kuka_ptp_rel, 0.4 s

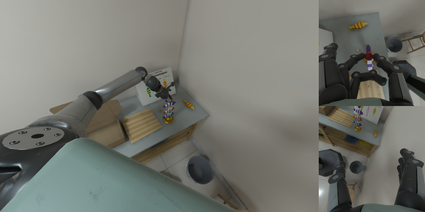R joints 64 116 -62 114 -46 44 126, 414 -467 548, 50 58 -65, 87 -35 35, 126, tips 0 -75 145, 23 74 147, 0 74 147, -23 74 147. L joints 48 41 -48 88 -64 -17 150, 643 153 298, 36 -46 -81, -80 -60 -1, 17, tips 0 11 146, 23 -84 142, 0 -24 146, -23 22 97. Torso joints 927. Base. Head 23 52. Camera 124 27 887, 57 24 -78, 39 -92 0

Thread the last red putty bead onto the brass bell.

R: PTP_REL {A1 -0.03, A2 -0.03, A3 -0.04, A4 -0.11, A5 0.00, A6 0.05, A7 -0.08}
L: PTP_REL {A1 -0.62, A2 -0.19, A3 -0.19, A4 -0.50, A5 0.85, A6 -0.13, A7 -0.84}
L: GRIP(2.2)
